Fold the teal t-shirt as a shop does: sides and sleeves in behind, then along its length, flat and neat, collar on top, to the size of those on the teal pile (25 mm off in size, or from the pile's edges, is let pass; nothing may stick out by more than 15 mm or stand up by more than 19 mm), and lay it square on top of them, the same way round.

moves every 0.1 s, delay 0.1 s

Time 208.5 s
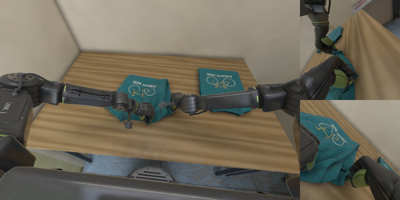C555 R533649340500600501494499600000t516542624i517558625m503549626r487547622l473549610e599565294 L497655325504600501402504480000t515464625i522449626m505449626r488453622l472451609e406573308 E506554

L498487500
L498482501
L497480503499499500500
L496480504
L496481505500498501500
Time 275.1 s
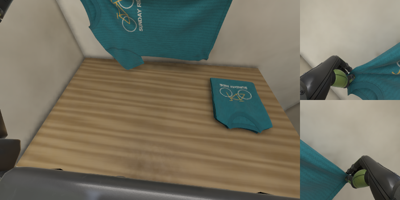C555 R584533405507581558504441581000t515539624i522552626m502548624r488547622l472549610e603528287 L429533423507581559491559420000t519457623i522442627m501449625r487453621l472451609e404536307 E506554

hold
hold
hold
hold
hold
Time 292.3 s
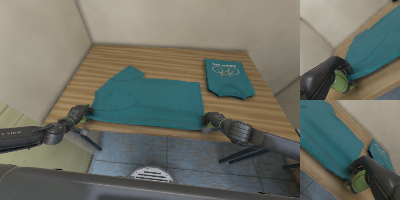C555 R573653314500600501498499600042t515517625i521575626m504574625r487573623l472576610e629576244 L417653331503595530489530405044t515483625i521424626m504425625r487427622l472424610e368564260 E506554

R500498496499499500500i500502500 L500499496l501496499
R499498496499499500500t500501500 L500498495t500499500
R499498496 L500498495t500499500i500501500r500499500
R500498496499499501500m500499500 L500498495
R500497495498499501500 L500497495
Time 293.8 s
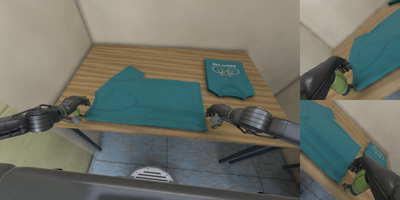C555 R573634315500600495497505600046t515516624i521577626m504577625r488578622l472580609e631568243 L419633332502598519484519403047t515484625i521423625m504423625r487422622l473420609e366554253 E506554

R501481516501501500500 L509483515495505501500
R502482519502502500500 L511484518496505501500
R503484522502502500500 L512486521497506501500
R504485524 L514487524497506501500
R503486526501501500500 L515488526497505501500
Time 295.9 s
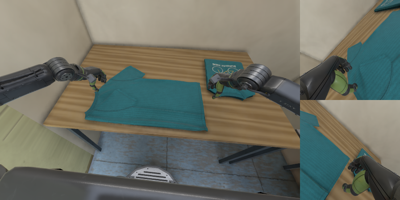C555 R577619345500600500502500600046t515516624i521577626m504577625r488578622l472580609e626570262 L435621360501600506464506407047t515484625i521423625m504423625r487422622l473420609e376565280 E506554

R501502503500500500500 B537492500
R502503506 B543490500
B544490500
B540492500
B531494500
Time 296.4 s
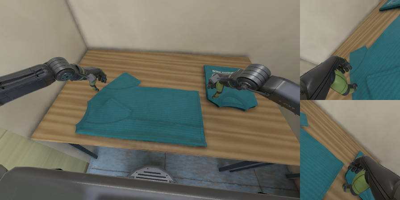C555 R577620344500600499502501600046t515516624i521577626m504577625r488578622l472580609e624570257 L435622359500600505464505407047t515484625i521423625m504423625r487422622l473420609e374564275 E506554

B518496500
hold
hold
hold
hold
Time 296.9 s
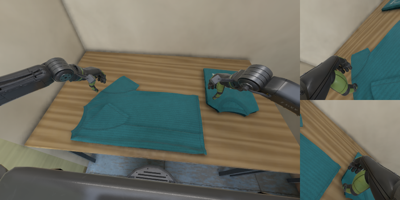C555 R577619344500600500502500600046t515516624i521577626m504577625r488578622l472580609e626570260 L435621359501600506464506407047t515484625i521423625m504423625r487422622l473420609e375564279 E506554

hold
hold
hold
hold
hold
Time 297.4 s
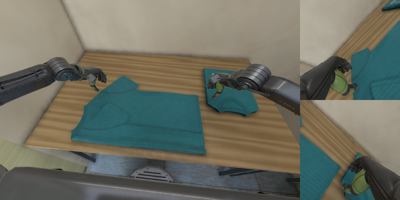C555 R577620344500600500502500600046t515516624i521577626m504577625r488578622l472580609e625570260 L435622360501600505464505407047t515484625i521423625m504423625r487422622l473420609e375564278 E506554

hold
R499500501500501500500 L502499502500499500500
R499501503500503500500 L504500506
R498501504500505500500 L506500510500498500500
R497501504500507500500 L507499513500496500500
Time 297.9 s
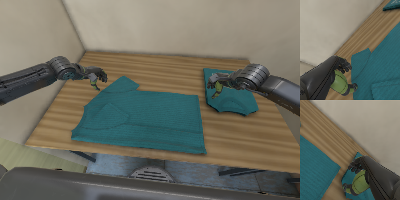C555 R576620345500600500506500600046t515516624i521577626m504577625r488578622l472580609e624571262 L437622362501600505466505406047t515484625i521423625m504423625r487422622l473420609e377565281 E506554

R497503505500509500500 L509500517500495500500
R496504507500510500500 L510501520500495500500
R496506508500511500500 L512503521500494500500
R495507508501512500500 L512504522500494500500
R496508507501512500500 L512504522500494500500
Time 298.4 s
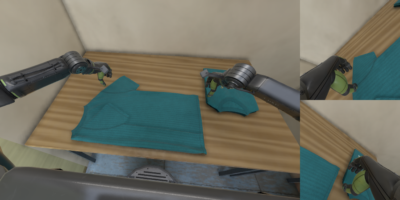C555 R575623349500600500524500597046t515516624i521577626m504577625r488578622l472580609e621573267 L442623372500600504475504403047t515484625i521423625m504423625r487422622l473420609e383568289 E506554

R496508507500512500500 L511504521500494500500
R496508507500512500500 L511505520500494500500
R496508507500512500500 L511506520500494500500
R496509506500512500500 L510506520500494500500
R496510506500512500500 L510506520500494500500e522503517
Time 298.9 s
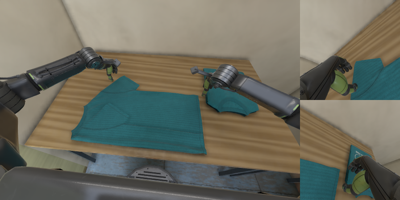C555 R572628354500600500547500588046t515516624i521577626m504577625r488578622l472580609e613579275 L448628385500600503487503401047t515484625i521423625m504423625r487422622l473420609e396573301 E506554

R496511506500512500500 L509508519500494500500e522503516
R497511506500512500500 L509510519500495500500e523504515
R497513505501512499500 L509513518500495500500
R497513505501512499500 L509513517500495500500
R497514505500511500500 L508515516499495501500
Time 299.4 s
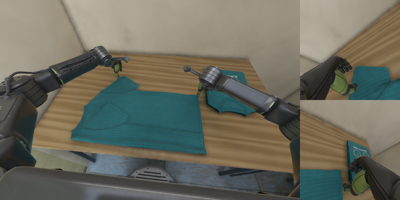C555 R571636357500600500566499575046t515516624i521577626m504577625r488578622l472580609e606584281 L453634396501600502497502400047t515484625i521423625m504423625r487422622l473420609e408576308 E506554

R497514504500510500500 L508515515500495501500
R497513503500509500500 L507513512500496500500
R498510502500508500500e489502508 L505511509500497500500
R499507501500505500500e493498507 L503508507500498500500
R499504501501503500500e495497506 L502505504500498500500
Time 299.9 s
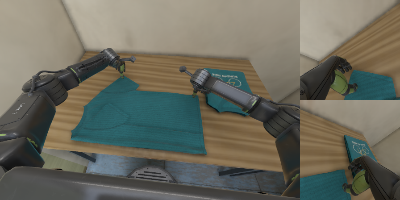C555 R569642359500600500577500564046t515516624i521577626m504577625r488578622l472580609e600586285 L457642403500600500504500400047t515484625i521423625m504423625r487422622l473420609e420579312 E506554

hold
R500499499500501500500
hold
hold
R500501499 L500502499
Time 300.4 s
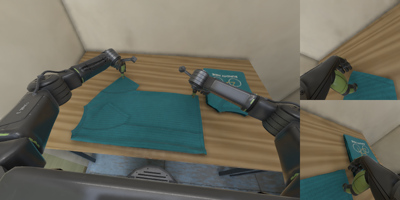C555 R569643360500600500578500562046t515516624i521577626m504577625r488578622l472580609e599585286 L457642403500600500505500400047t515484625i521423625m504423625r487422622l473420609e421579313 E506554

R499504499 L500505498
R499508498 L500507498
R499510498 L500509498
R499511498 L500510497
R499510499 L500511497
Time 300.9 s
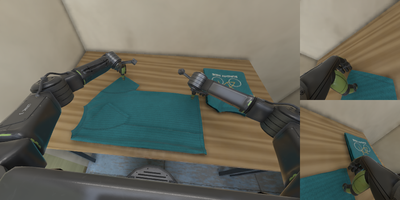C555 R569648359500600500578500562046t515516624i521577626m504577625r488578622l472580609e598587285 L457647403500600500505500400047t515484625i521423625m504423625r487422622l473420609e423581312 E506554

R499510499 L500511497
R499510498 L500510497
R499509498 L500508498
R499506499 L500505498
L500502498
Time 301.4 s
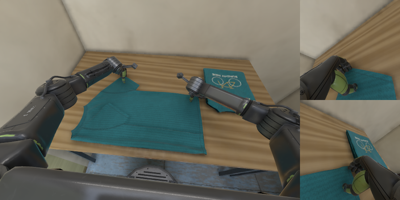C555 R568653359500600500578500562046t515516624i521577626m504577625r488578622l472580609e597589285 L457653402500600500505500400047t515484625i521423625m504423625r487422622l473420609e424584312 E506554

hold
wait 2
R500500499
R500501499 L499500499
R500502498 L499502499
R500502499 L500502498
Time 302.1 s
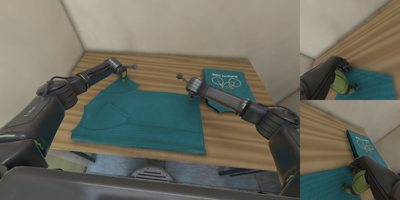C555 R568654359500600500578500562046t515516624i521577626m504577625r488578622l472580609e597590285 L457653402500600500505500400047t515484625i521423625m504423625r487422622l473420609e424584312 E506554

R500502499 L501502498
R500502499 L501502498
R500502499 L500502499
R500502499 L500501499
R500502499 L500501498
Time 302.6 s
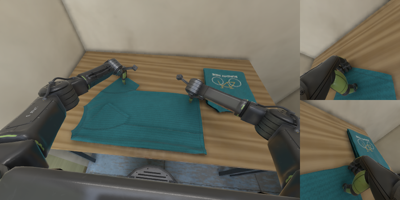C555 R568656359500600500578500562046t515516624i521577626m504577625r488578622l472580609e596590285 L457655402500600500505500400047t515484625i521423625m504423625r487422622l473420609e426585311 E506554

R500502499 L500502498
R500503499m500501500
L500503498
hold
hold
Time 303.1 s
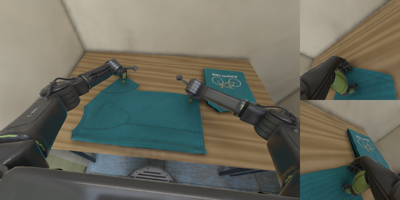C555 R569656360500600501578499562046t515516624i521577626m504577625r488578622l472580609e596591286 L457656403500600501505501400047t515484625i521423625m504423625r487422622l473420609e426585312 E506554

Li501499500
hold
Lt500499499
Rt501501500
Ri500500499
hold
Rm501501501 Lt501499501i500499501
Rt501505500i500496500m500496501r500494499l500496500 Lt500496501i500504501m500504501r500505500l500505500
R499502498t500505500 L500503497i500505500
R498502497t500505500m500495500r500495500l500496500 L500503496t500495500i500506500m500505500r500505500l500504500
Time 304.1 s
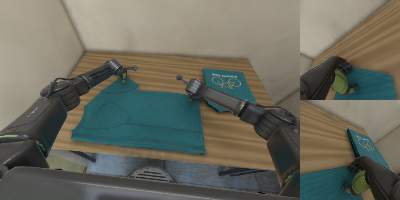C555 R568656360500600501578499562041t515518624i521574625m504575625r488573621l472577609e596591286 L457655403500600501505501400042t515482625i521425626m504425626r487426622l472424609e426585312 E506554

R497503496t500505500i500497501m500495500r500496500l500495500 L500503494t500495500i500507500m500506500r500505500l500505500
R498503496i500497501m500495500r500495500l500495500 L499503494t501495500i500506500m500506500r500505500
R498503496t500505500i500496500m500495500r500495500l500495500 L499503494t501495500i500507500m500505500r500505500l500505500
R498502496t500505500i500494500m500495500r500495500l500495500 L499503494t501495500i500507500m500506500r500505500l500505500
R497502496t500505500i500494500m500495500r500495500l500495500 L500503494t500495500i500506500m500505500r500505500l500505500
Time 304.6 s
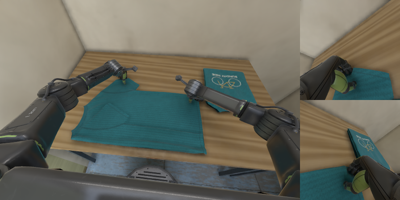C555 R567656359500600501578499562029t515524625i521569626m504567625r488566622l472570609e596591285 L457655401500600501505501400027t515476625i521435626m504434626r487433622l472431609e424585311 E506554

R498503497t500505500i500495500m500495500r500495500l500495500 L500504495t500495500i500507500m500505500r500506500l500505500
R498503497t500505500i500494500m500495500r500495500l501494500 L500504495t500494500i500507500m500506500r500506500l500505500
R498503496t500505500i500494500m500495500r500495500l501494500 L499504494t500494500i500507500m500505500r500506500l500505500
R498503496t500505500i500494500m500496500r500495500l500494500 L499504494t501494500i500507500m500505500r500506500l500505500
R498503496t500505500i500493500m500496501r500495500l500494500 L499504494t500493500i500508499m500505500r500506500l500506500
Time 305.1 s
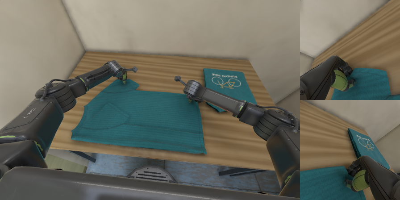C555 R566656358500600501578499562014t515531625i521561626m504560625r488558622l473560609e596591286 L457655400500600501505501400010t515468625i521445626m504442626r487443622l472439609e422586311 E506554

R498502496t500506500i500493500m500496501r500495500l500494500 L499504494t500493499i500508498m500505499r500506500l500506500
R498503496t500506500i500493499m500495500r500495500l500494500 L499503494t500493499i500506498m500505500r500506500l500506500
R498503497t500506500i500492499m500494500r500495500l500494500 L499503495t500493500m500505500r500506500l501506500
R498503496t500507499i500493499m500495500r500495500l500494500 L499503495t500498499i499502499m500505500l501506500
R499503497t500508499i500494498m500495500r500495500 Lt500499499m500506499r500503499
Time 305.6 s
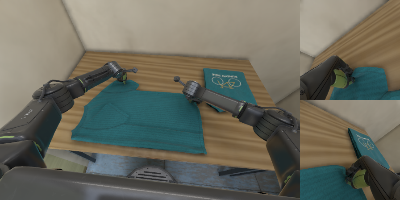C555 R565656357500600501578499562000t515537625i522552626m504552626r487550622l472551610e596591285 L457655398500600501505501400000t514463625i522448626m504448626r487452622l472449610e421586310 E506554

Rm500494499 Lt501487496i499507497m500503498
R500502498t502519493i498489496m500495497 Lt504470488i498515494m501506496
Rt504535483i497480491m501491495 Lt506456477i498523489m501510494
Rt507546472i496473486m502488493 Lt508455473i499527486m501512493
hold
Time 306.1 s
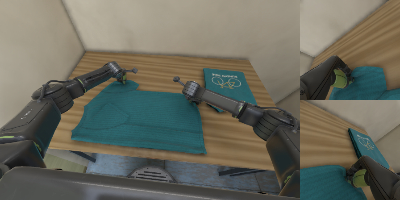C555 R564656357500600500578500563000t515540625i521551626m503549625r487547622l472549610e596591285 L457655398500600501505501400000t514461625i520447626m503450625r487453621l473451609e420586310 E506554

R501502499 L500504498
R501502499i496473485 Lt507455473
Li497528486
hold
Lt507455473m503511494
hold
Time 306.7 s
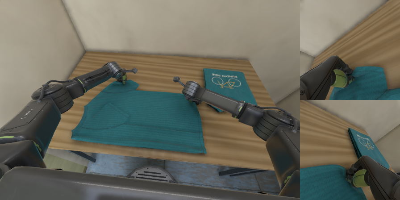C555 R564656357500600501578499563000t515541624i522551626m502548625r488547622l472549610e596591286 L457655398500600501505501400000t514461625i522448626m502451624r487453621l473451609e421586310 E506554

L501503498
R501501499500500500500 L501501498m500513493
R501500499500499500500e502496501 L501498497500501500500
R502497499500498500500e504492503 L501492496
R502494498500497500500e505490503 L500486495500501500500
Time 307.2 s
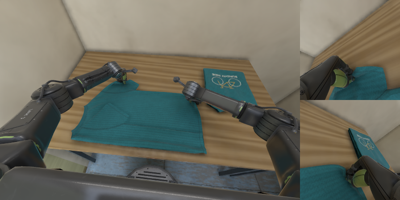C555 R564656357500600500577499563000t515541624i522551626m502548625r488547622l472549610e597590285 L457655397500600501504501400000t515461625i522448626m504451625r487453621l473451609e419586309 E506554

R502491497500496500500 L499481494501502500500m502512493
R501490497500495500500 L499480493502502500500t507454473
R501492497500494500500 L499482491503501500500
R501493498500494500500 L499482490504501500500i496529485
R501493497500493500500 L499483488504501500500
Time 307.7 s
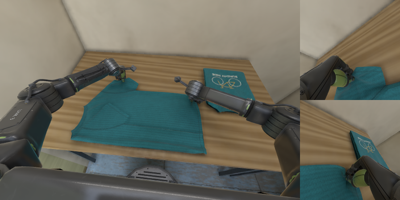C555 R565652356500600500571500570000t515541624i522551626m502548625r488547622l472549610e601586284 L457646394500600504502504400000t515460625i522447626m502451625r487453621l473451609e411583307 E506554

R501494497501493500500 L499484487504502500500
R501495496501493499500 L498485487504502500500
R501495496500493499500 L497486487504501500500
R500496497500495500500t507543474 L498489488503500500500
R501497497501496500500 L499492491502501500500
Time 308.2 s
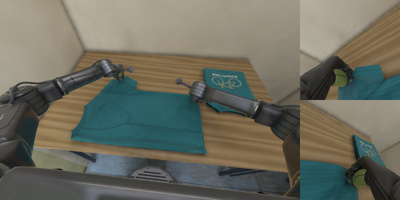C555 R565650354501600501562499578000t515541624i522551626m502548625r488547622l472549610e604584282 L456639388500599512499512401000t515460625i522447626m502451625r487453621l473451609e403581303 E506554

L500495495
Rm503489494
hold
hold
Rm501487493
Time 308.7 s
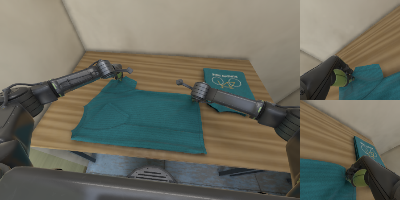C555 R566650354501600502559498580000t516542624i522551626m505550626r488547622l472549610e605584281 L455637386500599513498513401000t515460625i522447627m502451625r487453621l473451609e401581301 E506554

R500499499
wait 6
L500498498
R500498498500499500500 L500497497
R500497498500498500500 L499495495501500500500
R500495497500497500500 L499492493502500500500
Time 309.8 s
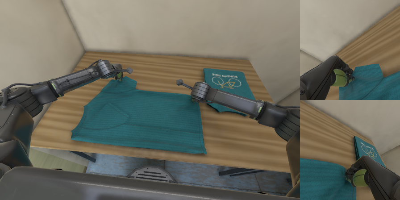C555 R565649354501600501558498581000t515542624i522551626m503549625r488547622l472549610e606584281 L455636385500599514498514401000t515460625i522447627m502451625r487453621l473451609e400581301 E506554

R500494496500496500500 L499489490502501500500
R500493496501494500500 L498487487503501500500e490493495
R500493496501493500500 L498486486503501500500
R500492495501492499500 L498485483503502499500
R500492494501491499500 L498484481504502499500
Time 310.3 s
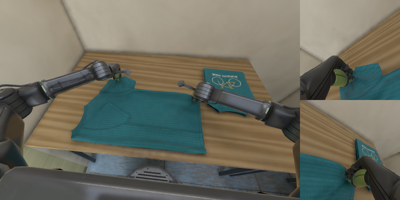C555 R565646352502600503549497587000t515542624i522551626m503549625r488547622l472549610e609581279 L454629379501598519496519402000t515460625i522447627m502451625r487453621l473451609e394578297 E506554

R500491493501490500500 L497485478505502499500
R501492492501490500500 L497488477504502499500
R500494492501490500500 L497492477504502500500
R499495492501489500500 L498495476505502500500
R500496491502488500500 L497499475505503500500
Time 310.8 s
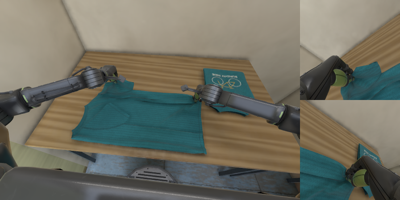C555 R565643349501600505531495595000t515542624i522551626m503549625r488547622l472549610e615578274 L453624367503596528493528404000t515459625i522447627m502451625r487453621l473451609e386577289 E506554

R500496491502487500500 L496500475505503500500
R499497490502486500500 L496501473506503500500
R499496490502486500500 L497501472506503500500
R500497490502486500500 L497501473506503501500
R500498491502486500500 L497502473506503501500e490496484
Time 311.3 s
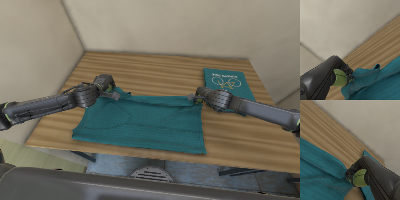C555 R565642344500600508506492599000t514542624i522551626m503550626r488547622l472549610e620575267 L451625354504592538487538408000t515459625i522446627m502451625r487453621l473451609e378576278 E506554

R500499491502486500500 L498504474505503500500e491495485
R500499492502487500500 L498505476505502500500
R500501492502488500500 L497508477505502501500
R500504492502488501500 L497512476505503501500
R500505492502488501500 L497515477505503501500
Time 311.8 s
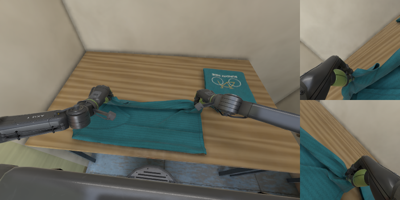C555 R564643340497599512481488597000t514543624i522550626m503550626r488547622l472549610e624573262 L449629341505588547482547413000t515459625i522446627m502451625r487453621l473451609e374576270 E506554

R500505493502489501500 L498517479505502501500
R500506494502489501500 L498517481504502501500
R500507496502489500500 L498517483504502500500
R501506498502491500500 L499517485504502500500
R501505499501493501500 L500516487503502501500
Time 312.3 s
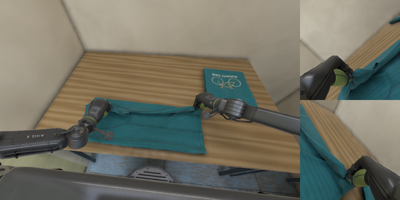C555 R564646338494599515463484591000t514543624i522550626m503550626r488547622l472549610e625572259 L448638332506584554478554418000t515459625i522446627m502451625r487453621l473451609e374579265 E506554

R500505499501494501500 L499515489502501501500
R500505498501495500500 L499513491502501500500
R500505498500495500500 L500511493502501500500
R500504499500496500500 L500509495
R500502500500497500500 L499507496501501501500
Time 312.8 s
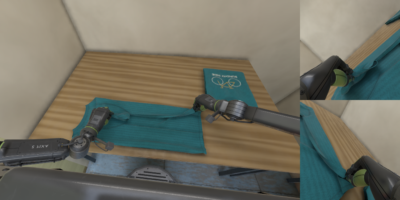C555 R564649338492599515454483587000t514543624i522550626m503550626r488547622l472549610e625571260 L448646328506582556476556421000t515459625i522446627m502451625r487453621l473451609e375583264 E506554

R499501499500498500500 L499504497
L500502498
hold
hold
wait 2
R501498499501499501500
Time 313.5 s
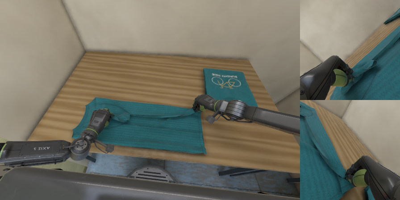C555 R564650338492599515453483587000t514543624i522550626m503550626r488547622l472549610e625571261 L448647327506582557475556421000t515459625i522446627m502451625r487453621l473451609e375583263 E506554

R501497498503499502500 L500499499501500500500
R501495497504499502500
R501494496505499503500 L500500498502500499500
R502493496507499504500 L500500498
R502494495508498505500e504514478 L500500498502500500500
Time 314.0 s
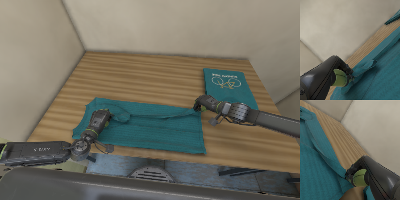C555 R564648337486596523452474584000t514543624i522550626m503550626r488547622l472549610e627573255 L448647327507581558476558422000t515459625i522446627m502451625r487453621l473451609e375584263 E506554

R502495495508498505500 L500500498502500500500
R502496496508498505500 L500501498502500500500
R502496497509498505500 L499501498502500500500
R502498496509499505500 L499501498503500500500
R502500496508499505500
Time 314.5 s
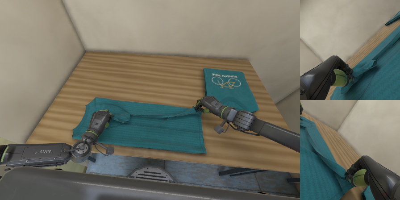C555 R565646336477590537453457577000t514542624i522550625m503550626r488547622l472549610e627582244 L447648327507578562476561425000t515459625i522446627m502451625r487453621l473451609e375585263 E506554

R502501497508499505500 L500500498502500499500e501500503
R502502497508498505500 L500500498502500499500
R503504497508499505500 L500500498503500500500
R502506497508499505500 L499501498
R502507497507499505500 L499501498502500500500
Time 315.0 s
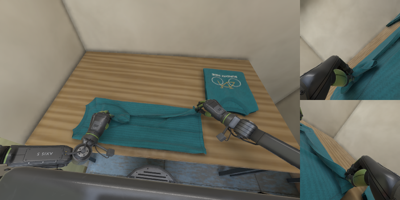C555 R566647335469582548456443569000t514542624i522550625m503550626r488547622l472549610e624589237 L447649326507576565476564427000t515459625i522446627m502451625r487453621l473451609e376586263 E506554

R502507497507499504500 L500500498502500500500
R501506498506499503500e495509497 L500500498
R501505498504500503500e497505500 L500500499501500500500
R500503499503500502500
hold
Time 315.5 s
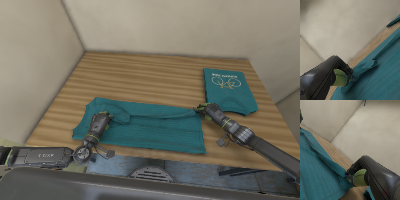C555 R566651335463574556459433562000t514542624i522550625m503550626r488547622l472549610e621596233 L447649326507574566476566429000t515459625i522446627m502451625r487453621l473451609e376587263 E506554

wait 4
R500499500
L500499500
hold
hold
hold
Rt506537478i496478489m502491494r500503500l500503500 Lt506461477i496526487m503509495r500497501l499497500
Rt503514492i498497497m501505498r500508500l498511501 Lt502484492i499508497m502496499r500491501l498492501
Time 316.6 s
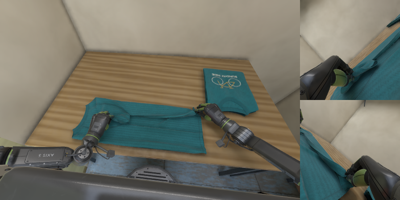C555 R566651335463574556459433562000t514542624i522550625m504550626r488547622l472549610e620596234 L447649326507574566476566429000t515458625i522446627m502451625r487452622l473451609e376587263 E506554

Rt501485500i500518501m500515500r499524501l498523501 Lt500513499i499485500m500480501r499476501l498479501
Rt501475501i500522501m500519501r499528501l500523500 Lt499524500i499481499m501479500r499476500l500478500
Rt502472501i499522499m500517500r500519499 Lt500528501i498479499m501483500r501485499l502482499
Rt500485501i499512499m500513500l502508499 Lt500516500i499489498m501489499r501492499l502490499
Rt500495500i499504499m500506500l501504499 Lt500504500i500497499m500495500l501495499
